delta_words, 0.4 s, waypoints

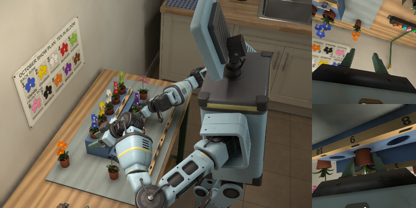R -80 1233 1318, -68 64 35, -45 1 -89, 47. L -225 992 890, -73 66 17, -23 0 -97, 53. Base. Camera 2124, 1 66 75, 100 -2 0

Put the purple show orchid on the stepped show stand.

R down 7 close 2 L right 0 B500500500
